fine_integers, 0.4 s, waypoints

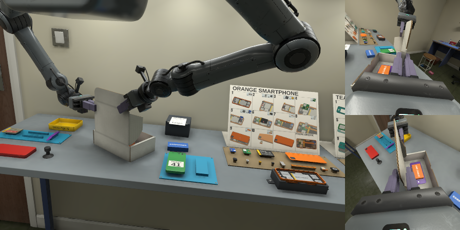R 238 47 208, 15 81 -57, 98 -18 1, 22. L 272 217 171, -17 -99 0, -99 17 0, 10. Base. Camera -421 -462 458, 86 41 -31, 45 -89 7
23821,4656,20774,-18118,-15152,-9499,2218,27193,21688,17081,10794,-12891,10840,957,0,0,0

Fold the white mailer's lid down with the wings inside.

23328,1706,22446,-18230,-15096,-9496,2218,27208,21684,17115,10776,-12891,10855,939,-16,-23,0
